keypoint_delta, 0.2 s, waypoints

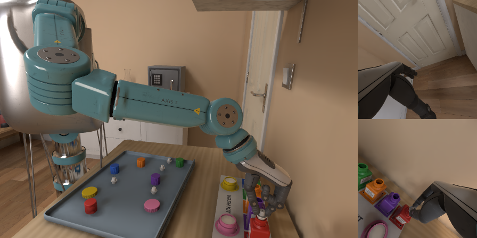R 183 301 368, 0 100 0, 97 -1 -23, 1, tips 15 34 124, 16 56 126, 7 45 63. L -276 375 1274, 0 100 0, -93 0 -38, 96, tips 15 12 123, 21 -106 124, 4 -106 125. Base. Camera 419, 1 28 96, 100 -2 0

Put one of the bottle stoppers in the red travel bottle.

R500510500503500499494500501t503510497i501489496m500499500 L500500500 B500500500
